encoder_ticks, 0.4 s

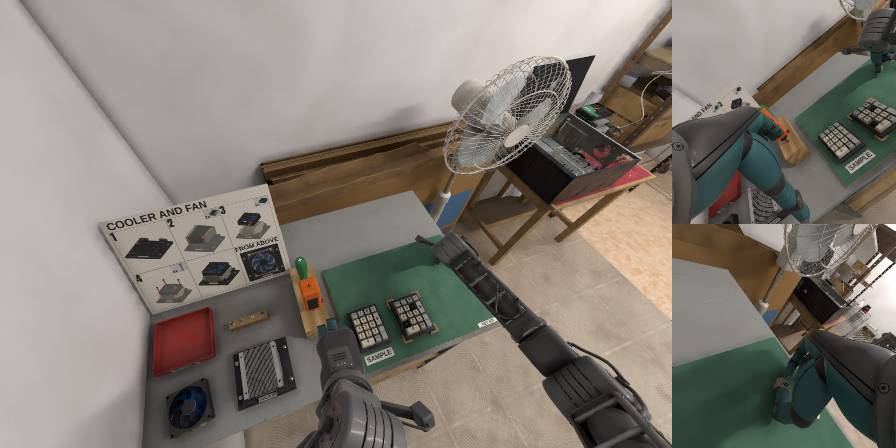R joints 22 37 -27 74 5 -69 76, 581 -461 14, 1 -1 -100, 58 -82 1, 11, tips 17 29 106, 17 65 108, 6 44 74, -10 41 66. L joints 7 -5 -60 130 -31 -115 42, 314 -52 248, 0 0 -100, -100 0 0, 96, tips 15 12 123, 21 -106 124, 4 -106 125, -13 -107 122. Torso joints 574. Base. Camera 231 -17 799, 57 -14 -81, -23 -97 0
2293,2465,1736,2893,2106,1260,2909,11,17,29,106,17,65,108,6,44,74,-10,41,66,2131,1991,1363,3531,1694,739,2521,96,15,12,123,21,-106,124,4,-106,125,-13,-107,122,574,0,0,2048

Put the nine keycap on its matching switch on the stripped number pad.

2292,2465,1736,2893,2106,1261,2909,4,18,33,106,18,60,108,6,44,74,-10,41,65,2131,1990,1363,3531,1695,739,2522,96,15,12,123,21,-106,124,4,-106,125,-13,-107,122,574,0,0,2048
